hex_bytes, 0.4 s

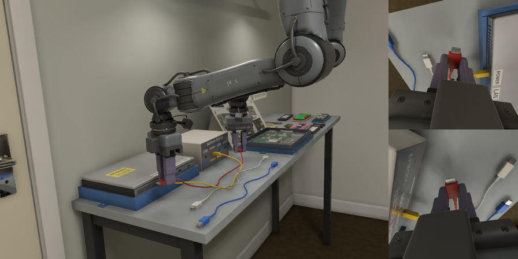R 149 324 1246, 0 100 1, 100 0 7, 20. L -88 296 870, 0 100 0, -59 0 80, 20. Base. Camera 374, -1 19 98, 100 6 0

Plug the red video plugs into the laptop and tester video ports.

84180B6AA8037EA3E6FFE56D93379E7F57FBD27FFF800800800
